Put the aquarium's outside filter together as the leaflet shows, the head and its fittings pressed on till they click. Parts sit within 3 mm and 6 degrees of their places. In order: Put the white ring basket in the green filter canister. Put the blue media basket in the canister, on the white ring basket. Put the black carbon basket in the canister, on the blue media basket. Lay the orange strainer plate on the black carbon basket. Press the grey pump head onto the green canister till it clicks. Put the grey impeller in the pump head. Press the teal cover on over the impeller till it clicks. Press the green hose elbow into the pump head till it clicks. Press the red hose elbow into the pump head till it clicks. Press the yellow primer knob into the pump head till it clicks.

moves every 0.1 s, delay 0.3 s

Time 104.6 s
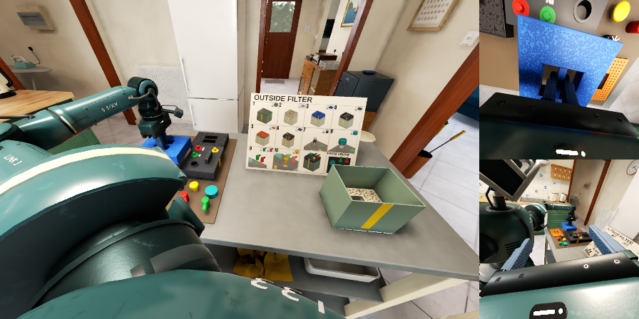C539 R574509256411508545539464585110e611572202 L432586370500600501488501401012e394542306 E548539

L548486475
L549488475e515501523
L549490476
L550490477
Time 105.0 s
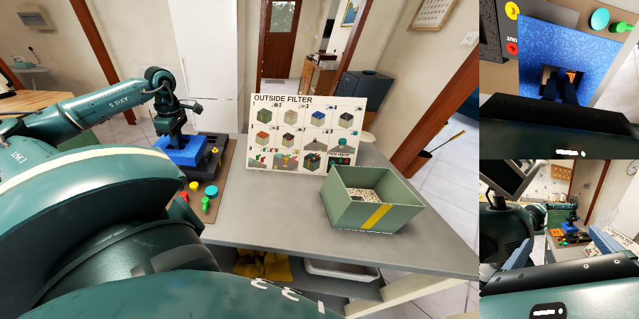C539 R574509256411508545539464585110e611572202 L449579360499600500488500401012e396541310 E548539

L551491478
L551492479500499499500
L550493480
L551493480
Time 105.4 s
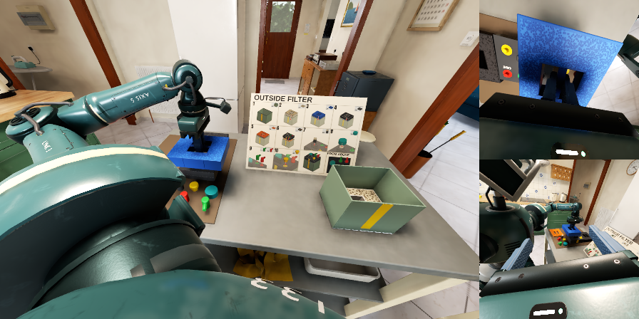C539 R574509256411508545539464585110e611572203 L473574350499600500488500401012e406540325 E548539

L552494482
L552495483499499500500e552494530
L552495483e554493526
L552495484e554493521
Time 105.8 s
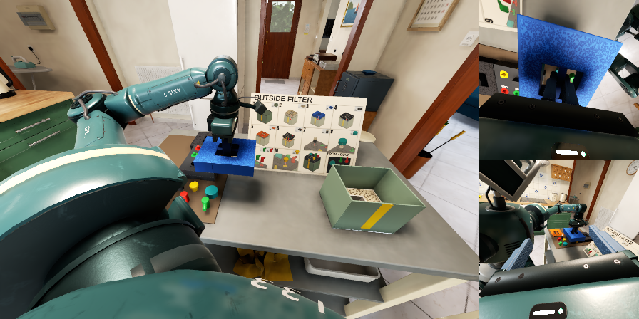C539 R574509256411508545539464585110e611572202 L496572341500600501488501401012e424539340 E548539

L552496485e555494516
L553497486e555493511
L554497487
L554497488
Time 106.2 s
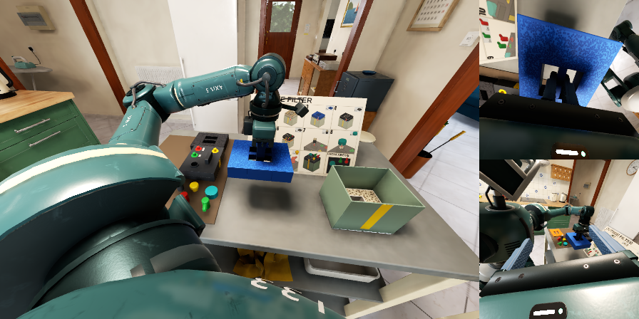C539 R574509256411508545539464585110e611573202 L518571335499600500489500401012e448536350 E548539

L554497489
L554498490500499499500
L554499491
L554500492
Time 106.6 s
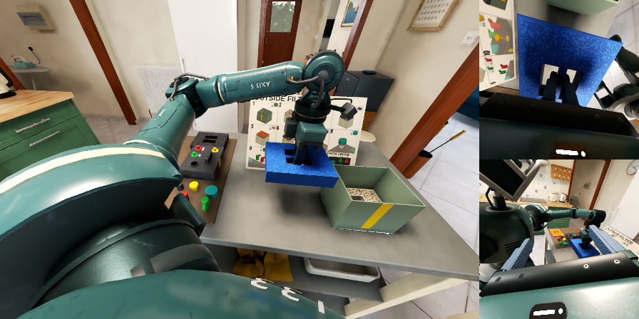C539 R574508256411508545539464585110e611572203 L539569330499600500489500401012e467534351 E548539

L555501494
L556502495
L555505497
L551507499
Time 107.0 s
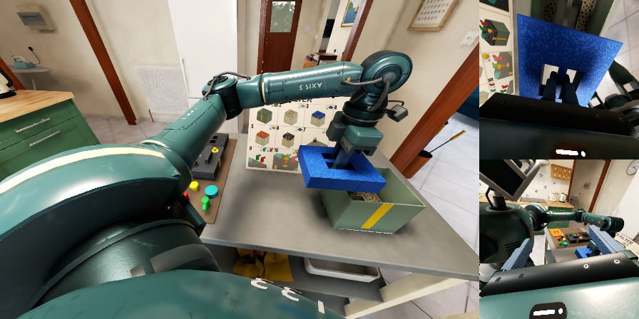C539 R574509256411508545539464585110e611572203 L562569326500600499490499400012e489532347 E548539

L539510500
L525511501501500499500
L512507502
hold
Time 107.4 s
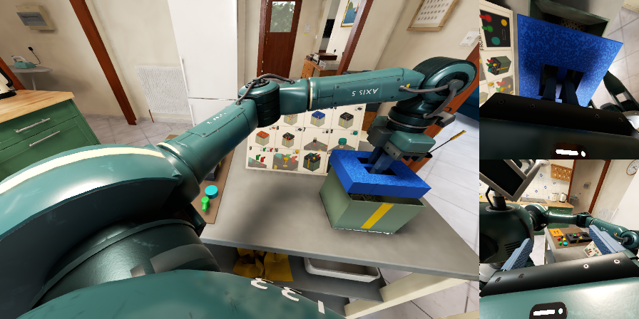C539 R574509256411508545539464585110e611572203 L586572324499600499490499400012e513532334 E548539

hold
L499500501
hold
hold
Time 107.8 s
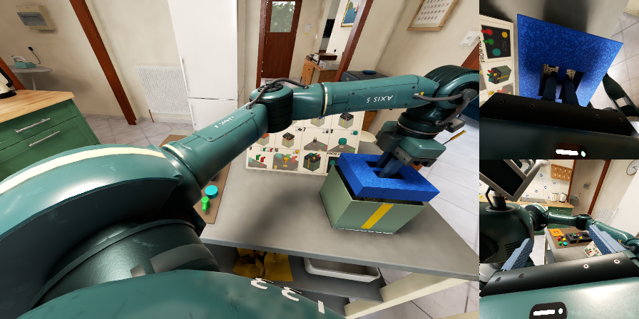C539 R574509256411508545539464585110e611572203 L589574325500600500490500400012e515532332 E548539

L500501500
L500503500
L500505500
L499505500
L499505500
